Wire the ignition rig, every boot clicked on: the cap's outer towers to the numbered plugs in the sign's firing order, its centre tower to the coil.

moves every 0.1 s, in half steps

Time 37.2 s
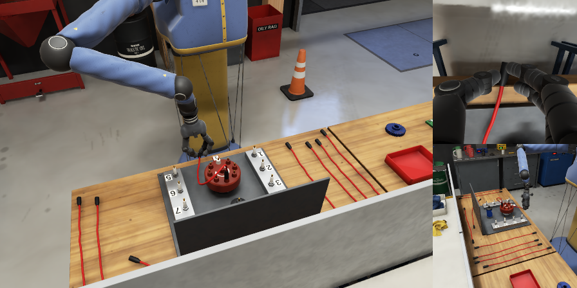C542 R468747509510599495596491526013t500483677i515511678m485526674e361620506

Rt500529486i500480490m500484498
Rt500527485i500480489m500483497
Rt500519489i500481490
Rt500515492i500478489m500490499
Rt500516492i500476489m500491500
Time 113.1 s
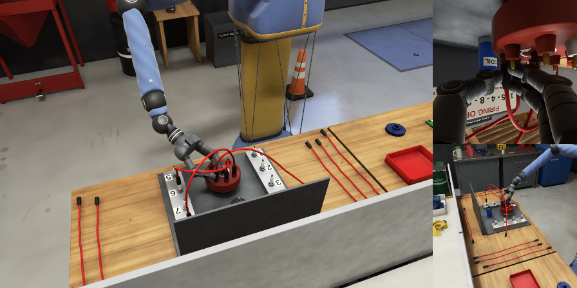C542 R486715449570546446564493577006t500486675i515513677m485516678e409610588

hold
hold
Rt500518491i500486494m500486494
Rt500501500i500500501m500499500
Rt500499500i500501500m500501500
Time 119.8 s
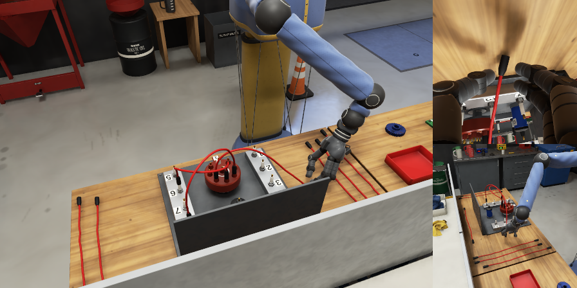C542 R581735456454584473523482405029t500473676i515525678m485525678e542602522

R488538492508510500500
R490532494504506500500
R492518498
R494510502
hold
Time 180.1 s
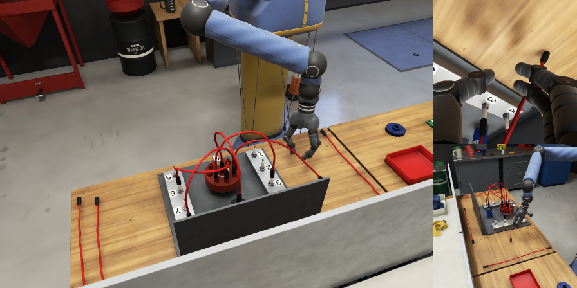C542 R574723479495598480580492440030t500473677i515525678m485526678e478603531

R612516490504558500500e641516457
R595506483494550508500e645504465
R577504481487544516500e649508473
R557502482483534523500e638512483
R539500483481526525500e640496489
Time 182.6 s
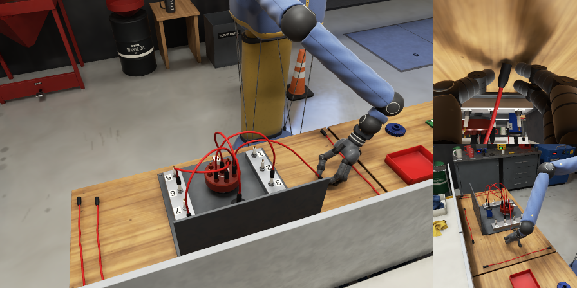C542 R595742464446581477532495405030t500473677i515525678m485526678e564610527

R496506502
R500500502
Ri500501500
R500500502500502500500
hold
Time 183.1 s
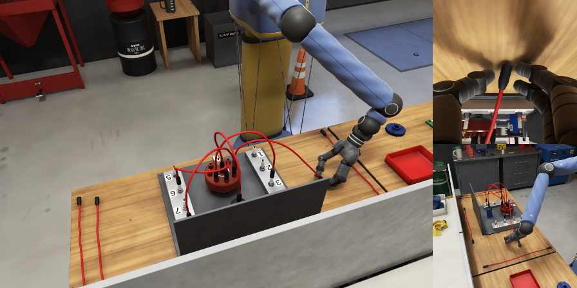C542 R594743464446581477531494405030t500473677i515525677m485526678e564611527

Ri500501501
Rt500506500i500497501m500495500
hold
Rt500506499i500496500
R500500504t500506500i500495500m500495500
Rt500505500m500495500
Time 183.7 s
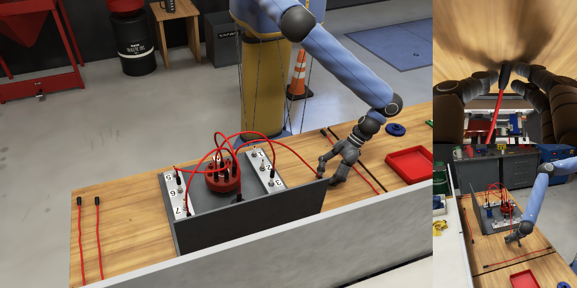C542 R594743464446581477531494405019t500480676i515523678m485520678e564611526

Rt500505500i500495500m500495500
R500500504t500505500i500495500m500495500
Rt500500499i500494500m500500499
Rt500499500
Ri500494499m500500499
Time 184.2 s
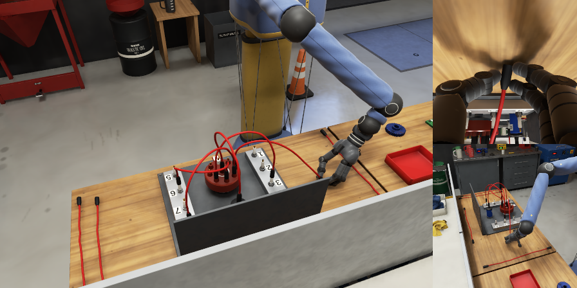C542 R594743464446581477531494405014t500482677i515521679m485518678e564611526

Ri500493499
Rm500501500
Ri500494499
Rt500513494i500491496m500492497
Rt500526487i500481492m500481493
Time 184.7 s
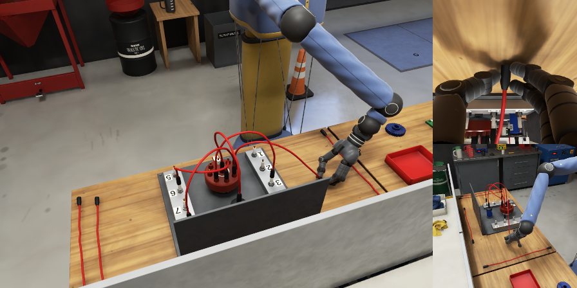C542 R594743464446581477531494405011t500484676i515516678m485518677e564611526

Rt500536479i500472486m500472487
Rt500533480
hold
Rt500532481
hold
Rm500472487
hold
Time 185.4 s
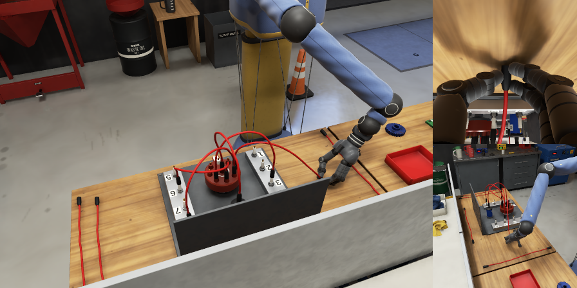C542 R594743464446581477531494405007t500487675i515515677m485517677e564611527

R502496504
R502492504
R500486500500498500500t500530483i500475489m500474488e504490502
R492478490502494500500t500526486i500480491m500477490e494486498
R479472481502490502500t500522489i500483493m500480492e484482497
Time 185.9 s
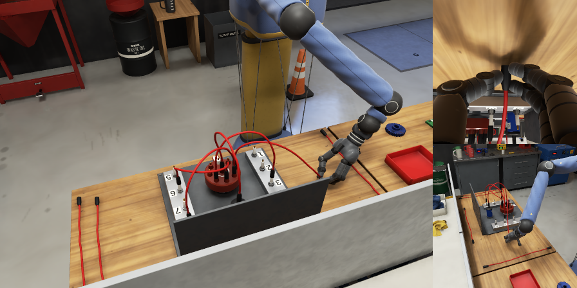C542 R593740462446581476534495406007t500486675i515514677m485517677e563608526

R459464471500486506500
R439456462496484512500
R418452455493482520500
R408446447489482526500
R404442445485482529500t500525487i500481492m500479491
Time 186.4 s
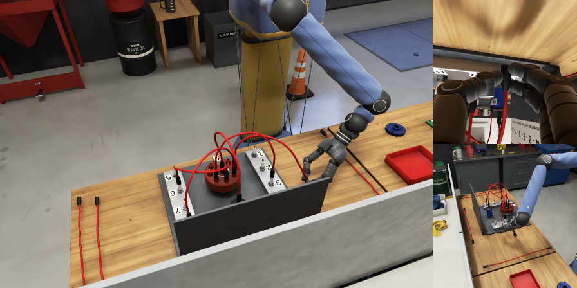C542 R573728449439570463549497413007t500486676i515514677m485517677e555600524

R406442445485480529500t500528485i500479491m500476489e488472498
R410444447485480527500t500531482i500476489m500473487
R420448455489480520500t500532481i500475488m500472487
R435458466494482512500t500531482i500476489m500473487
R455472477498486506500t500528485i500479491m500476489
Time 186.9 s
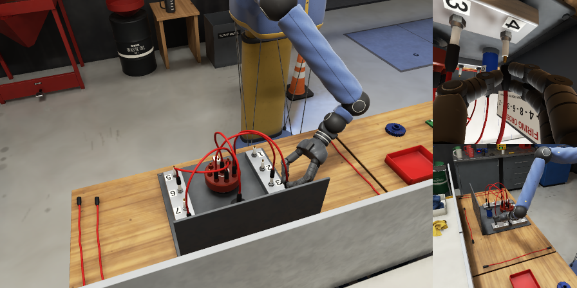C542 R552716437436555447563499423006t500486675i515514677m485516677e545590523

R474482489500490504500t500523488i500483493m500480491
R490490496500494500500e492494498
R498492500t500523489
R502494502500498500500
hold
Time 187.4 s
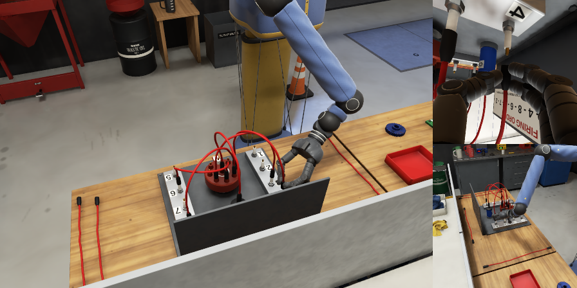C542 R549714434438554443568500426007t500486676i515514677m485516677e541586523

hold
R500502504496500504500
R502506504490500508500
R504512506486500510500t500525487i500482492m500479490
R506516506486500512500t500523488i500483493m500480491
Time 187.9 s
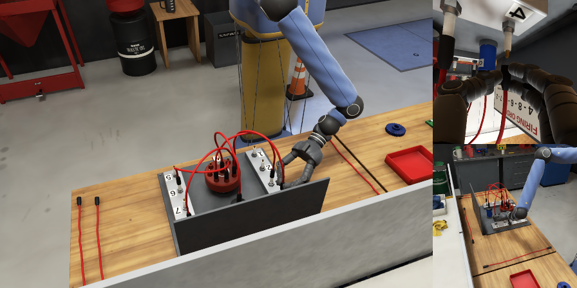C542 R549716435435546440568499426007t500486676i515514677m485516677e546590523

R504520506490500508500t500525487i500482492m500479490
R502516504494500504500t500523488i500483493m500480491
R500514504
R500514504
R500516504
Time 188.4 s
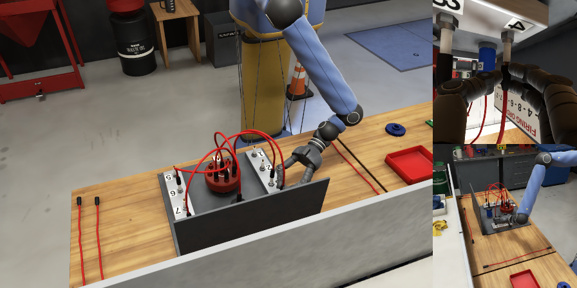C542 R549720435434542438568498426007t500486676i515514677m485516677e551598523

R500520504t500526486i500481492m500477490
R500518502t500530483i500478490m500475488
R500516502t500533480i500475488m500472486
Rm500474489
hold
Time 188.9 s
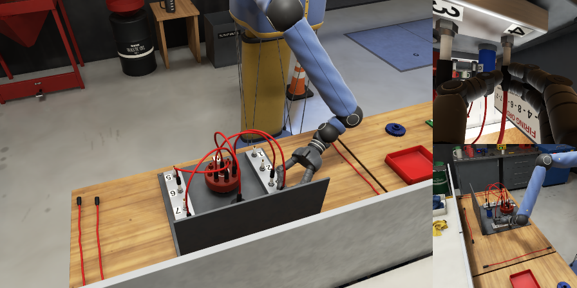C542 R549722435433541438568498426006t500486675i515514677m485516677e552600523

Rm500474488
hold
R500510502
R500502502
R500494502
R500492502
R500492502500500500500
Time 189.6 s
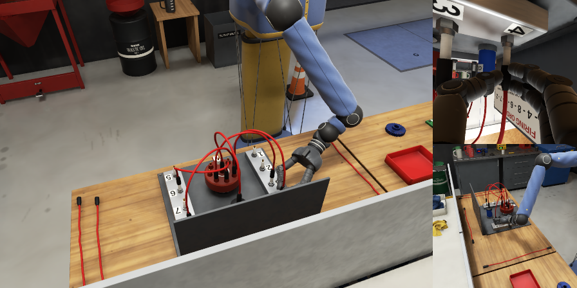C542 R549722435434542438568498426006t500486675i515514677m485516677e551599523

hold
hold
Rt500518492i500487495m500486495
Rt500499500i500499500m500499500
Rt500499500i500501500m500501500
Rt500498500i500503500m500502500
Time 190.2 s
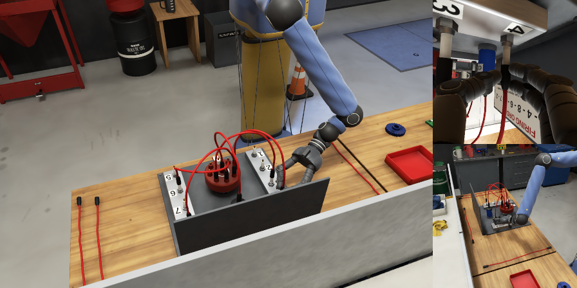C542 R549721435434542438568498426011t500483676i515516677m485518677e551599523

Rt500498499i500504499m500503499
Rt500493500i500507500m500507500
Rt500491500i500507500
Rt500493501i500505501m500503501
Rt500497501
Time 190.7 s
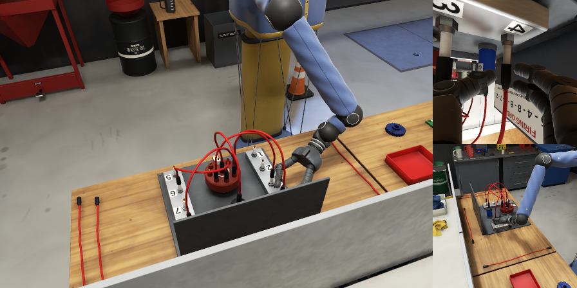C542 R549721435434542438568498426027t500474677i515524678m485524678e551599523

Rm500500501
R502496504
R502496506
R506492510
R512488514
R521484521
R531478531
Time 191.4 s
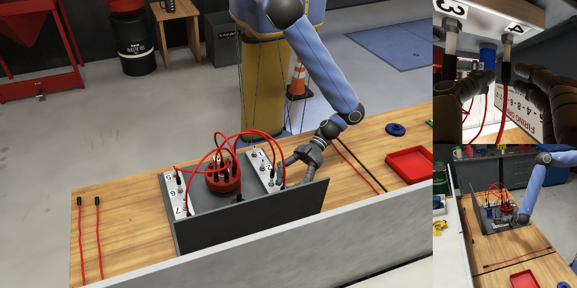C542 R551720436434542438568498426027t500474677i515524678m485524678e552597523

R533474541502498498500e514476504
R528472549508496494500
R514474556514490490500
R496478562521484483500
R478484561527480479500e384416500
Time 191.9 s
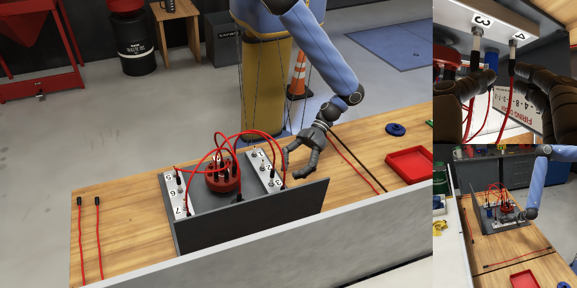C542 R557714451443553438573500432027t500475677i515524678m485524678e542583523

R466490557529480477500e370414508
R462492555531478477500e350430515
R458492553533476479500e333444524
R454490552533472479500e325456534
R450490552533470481500e323466544
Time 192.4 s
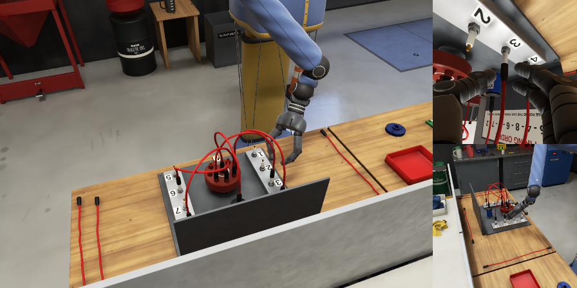C542 R548713464465576445585501448027t500475677i515524678m485524678e504564528

R444490554532466485500e328478554
R436488554532462487500e330486564
R430490554530462489500e336498569
R424494551528462491500e344516573
R416500551528462493500e354532575
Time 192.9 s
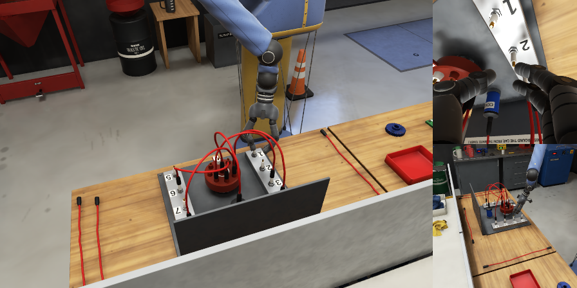C542 R531712478490592461598502479027t500475677i515524678m485524678e461560545

R404506551530462497500e366540576
R396508551530462499500e386546572
R394514554530464501500e398562567
R400512549528468503500e410578561
R413512543524472503500e435574546
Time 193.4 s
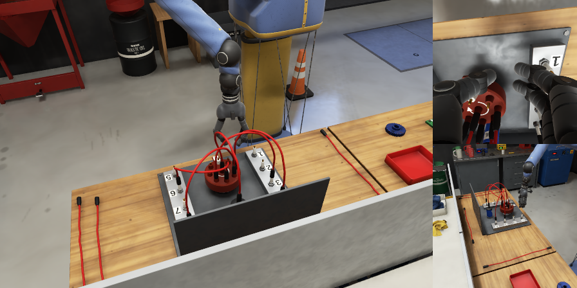C542 R502715494501599488598501517027t500475677i515524678m485524678e430574565

R429508534520478503500e461560529
R453504524514486506500e478540515
R472502515508492504500e492526504
R488500508504496502500e498512500
hold
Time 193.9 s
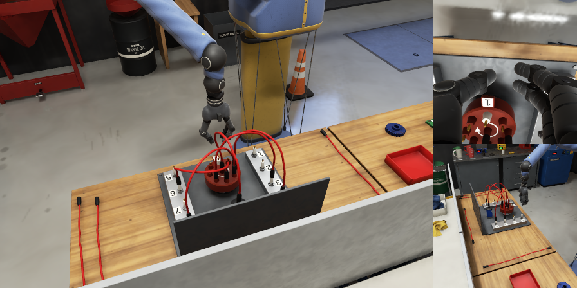C542 R490717499501600500595500530027t500475677i515524678m485524678e423584571

R500496502500500502500
hold
hold
B500498500
B500495500
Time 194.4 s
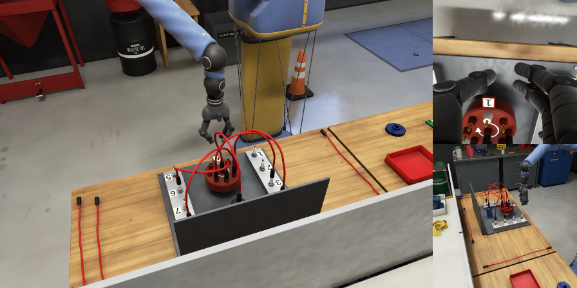C542 R489717499500600500595500530027t500475677i515524678m485524678e423583570

B500491501
B501487501
B501483500
B501479500
B501475500
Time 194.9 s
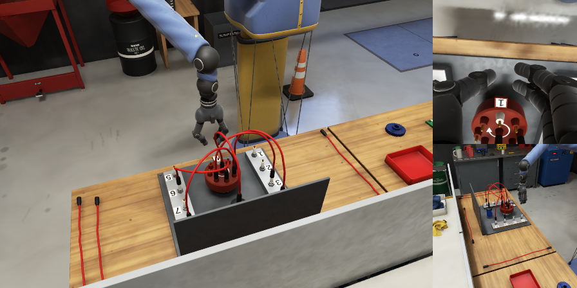C542 R482717496500600500595500530027t500475677i515524678m485524678e415583567

R502496504 B501472500
B501470500
B501467500
B501464500
B501462500
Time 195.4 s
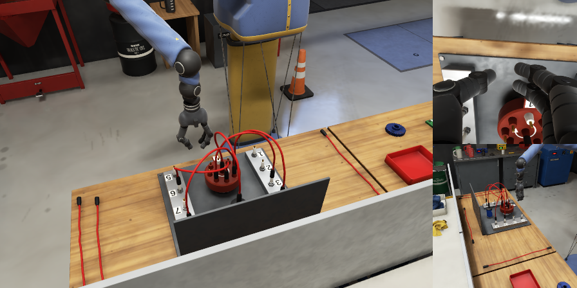C542 R466717491500600500595500530027t500475677i515524678m485524678e399583562

B502460500
B502458501
B501457501
B501456500
B502455500
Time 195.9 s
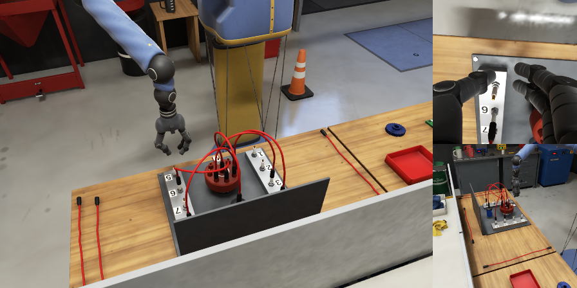C542 R447718484500600500595500530027t500475677i515524678m485524678e378583554

B502455500
B501456500
B501456500
B502457500
B502458500
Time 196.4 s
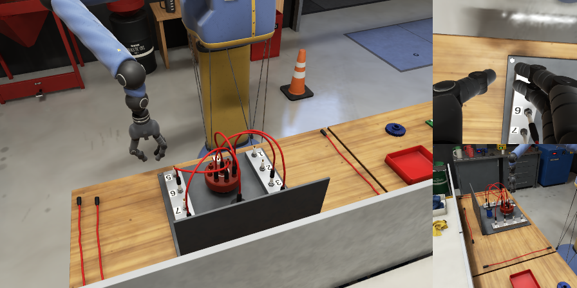C542 R422717475500600500595500530027t500475677i515524678m485524678e355583546

B501460501
B501462501
B501465500
B501467500
B501469500
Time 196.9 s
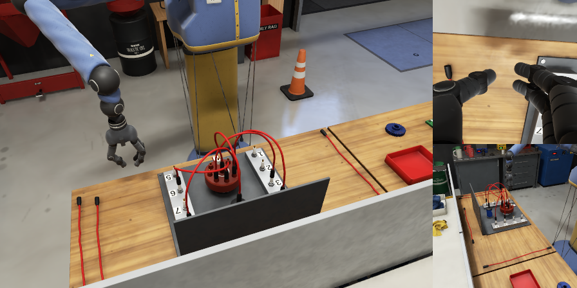C542 R403717469500600500595500530027t500475677i515524678m485524678e336583539

B501472500
B501475500
B501479500
B501483500
B501487500
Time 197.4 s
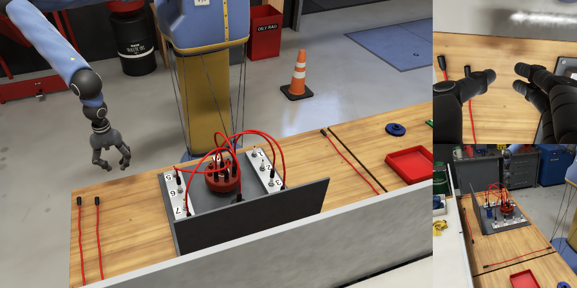C542 R391718464500600500595500530027t500475677i515524678m485524678e324583535

B500490500
B500494500
hold
hold
hold
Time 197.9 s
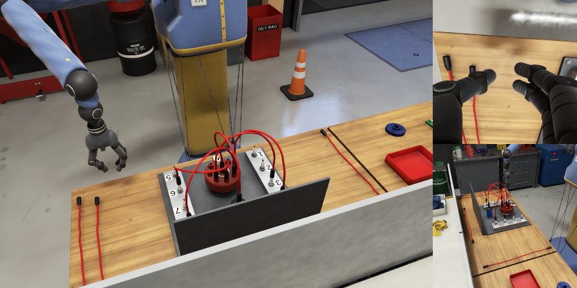C542 R388717463500600500595500530027t500475677i515524678m485524678e321583534

R494498494502498500500
R485502484504496502500e510514488
R483512473504492502500e508528486
R479518463500490500500e510532486
R468520455498492500500e506530490
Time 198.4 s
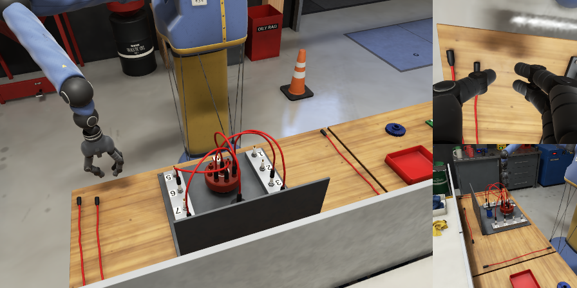C542 R384720457499600502594500535027t500475677i515524678m485524678e323587531

R458520451
R453522458496504498500
R457524467494508498500e494534504
R465524479496510500500e496538502
R476526489498510500500e506522494
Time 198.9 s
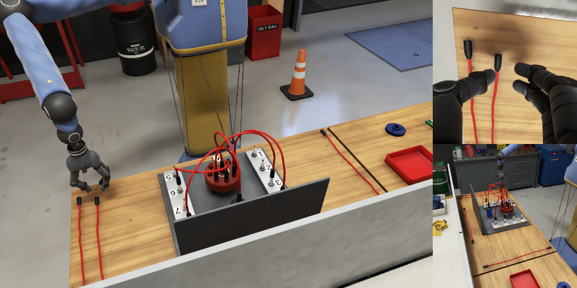C542 R374727447500600500594500533027t500475677i515524678m485524678e323595531

R490520494e508510492
R500512500e506512494
R502504502
hold
hold
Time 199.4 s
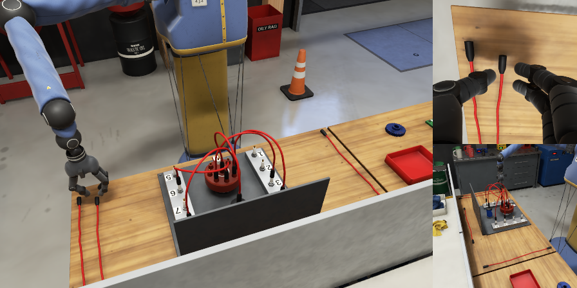C542 R371731445500600500595500530027t500475677i515524678m485524678e323596530

hold
R500506502
R500516502
R498532502
R496542502
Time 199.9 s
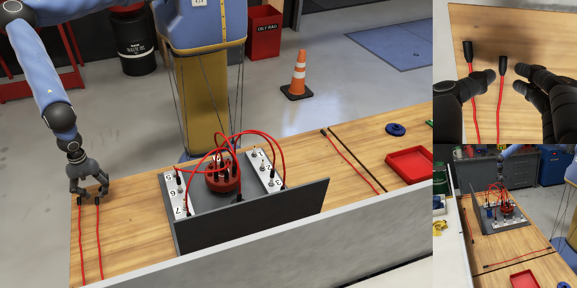C542 R371734445500600500595500530027t500475677i515524678m485524678e324598529

R496542502
R498534502
R500522504
R502512504
hold
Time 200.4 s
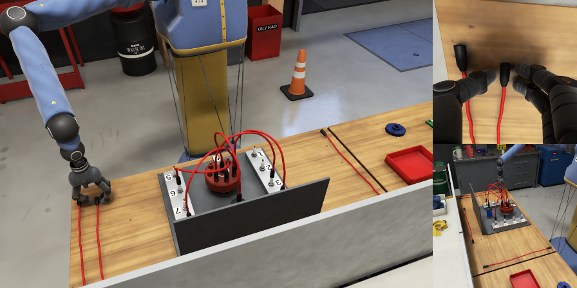C542 R370744445500600500595500530027t500475677i515524678m485524678e326602528

R502498502
hold
hold
Rt500505500i500496500m500495500
hold
Rt500506500i500496500m500495500
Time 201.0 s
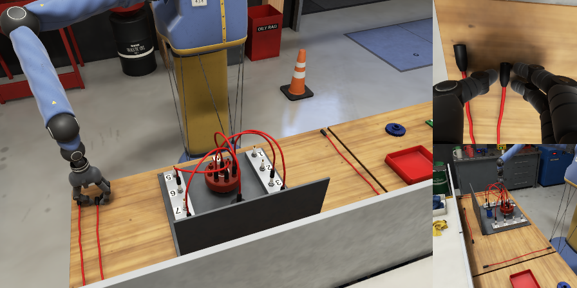C542 R370745445500600500595500530020t500478677i515521678m485520678e326602528

Rt500506500i500496500m500495500
R502498504t500506500i500496500m500495500
Rt500506500i500496500m500495500
Rt500501500i500495500m500495500
Rt500504498i500498499m500497499
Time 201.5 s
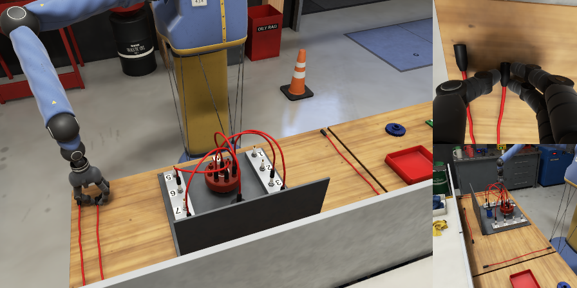C542 R370744445500600500595500530012t500482678i515517678m485515679e326602528

Rt500511495i500494497m500493497
Rt500518493i500490496m500489495
Rt500518492i500488495m500487494
Ri500487495
R500498506
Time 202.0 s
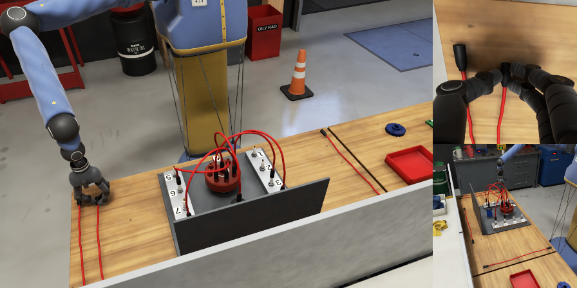C542 R370745445500600500595500530008t500485676i515517678m485515678e326602528

R498496512
R495496526m500486494e490500508
R489496542e481494521
R482496561
R478498575e456514551
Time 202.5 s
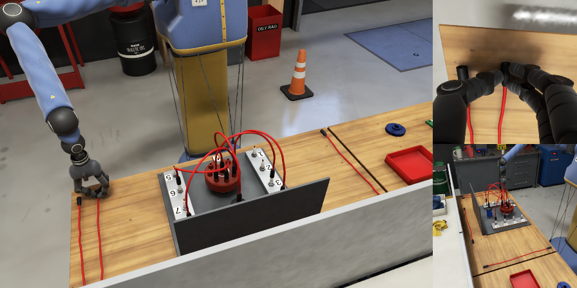C542 R367744455500600500595500530005t500486675i515515677m485514677e320600534

R475500583e450524562
R473500587
R477500581
R480500569
R486500551
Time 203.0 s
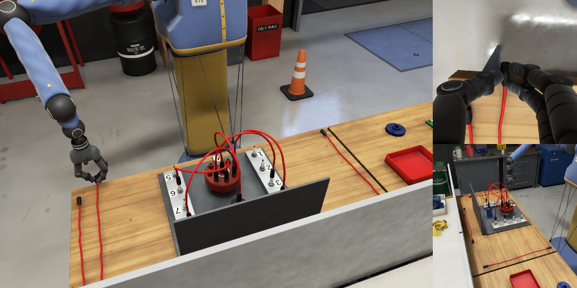C542 R361745475500600499595500530005t500486675i515515677m485513677e307604551

R493496530
R498494514
R500496506
hold
hold
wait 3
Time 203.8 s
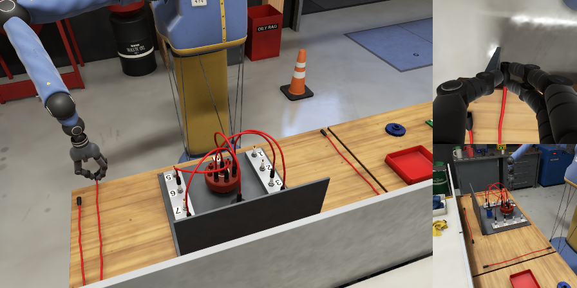C542 R360745478500600500595500530005t500486675i515515677m485513677e305604554

R500496504
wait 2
R502496502
hold
Rt500507497i500494498m500494498
Rt500499500i500499500m500499500
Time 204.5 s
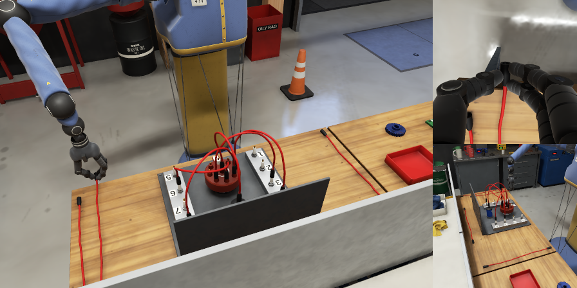C542 R360745478500600500595500530006t500486675i515515677m485514677e305604554

R502500500508500504500t500499500i500501500m500501500
R502508498522500507500t500498500i500503500m500503500
R506512496528500509500t500497500i500504500m500504500
R506512496526500509500t500491500i500508500m500509500e561502416
R504506500518500507500t500491501i500507501m500508501
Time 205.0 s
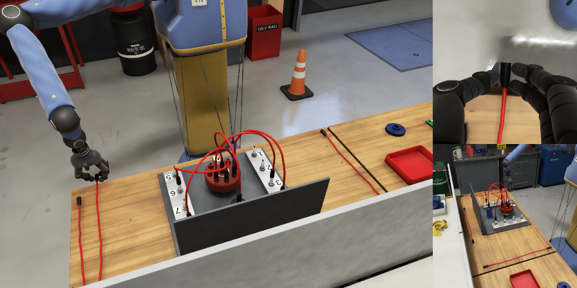C542 R360748477495598519595499530019t500479676i515521677m485520678e315604540

R502498502508500504500
R500496504502500502500i500503501
Rt500498500m500502500
hold
hold
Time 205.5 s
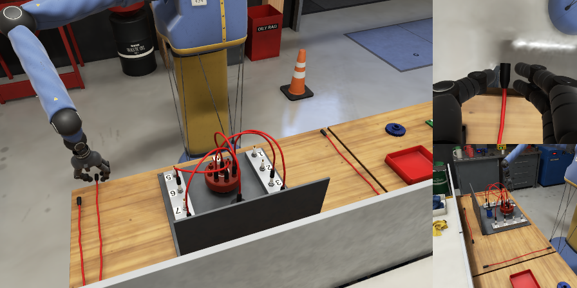C542 R360748477493598521595500530028t500474676i515524678m485525678e318604536

hold
R502498502
hold
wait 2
R502496504502498502500t500504500i500495500m500495500
R502496506504496502500
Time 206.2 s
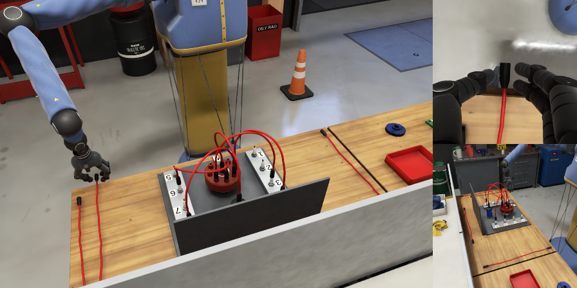C542 R360748478493597522595500531027t500474676i515524678m485524678e318604536

Rt500504500i500495500m500495500
R500496502t500504500i500495500m500495500
R500496502t500504500i500495500m500495500
Rt500504500i500495500m500495500
Rt500504500i500495500m500494500
